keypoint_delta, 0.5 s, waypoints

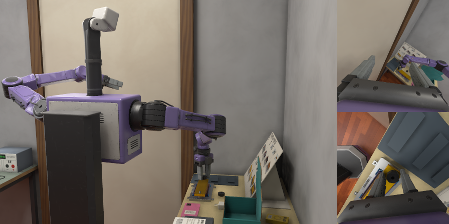R 180 594 1707, 0 100 0, 82 0 57, 41. L -271 114 1826, 91 32 24, 32 -20 -93, 94. Base. Camera 1446, 0 14 99, 100 1 0

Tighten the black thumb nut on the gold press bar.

R500500500576499481424499521 L500500500 B500500500
